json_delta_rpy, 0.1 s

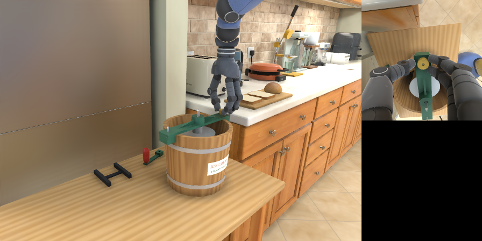R 477 -854 244, -1 1 -100, -83 56 1, 28, tips 0 -26 176, 15 24 178, -15 24 178. Base. Camera 290 38 513, 34 -88 -34, -93 -37 2

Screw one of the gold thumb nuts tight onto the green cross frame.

{"arm": {"position": {"x": 0.4, "y": 0.8, "z": 0.0}, "rotation": {"roll": 0.1, "pitch": 0.0, "yaw": 10.2}}}
